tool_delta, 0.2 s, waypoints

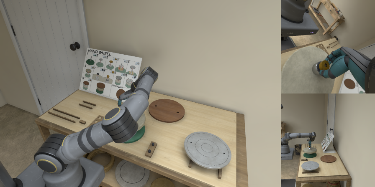R -62 551 695, 1 100 -1, -99 1 15, 27, tips 12 16 104, 18 58 106, 3 54 106. Base. Camera 701, 1 55 84, 100 -2 0

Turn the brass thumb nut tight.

R499500499500500566483t501510499i500493499m500499499 B500500500
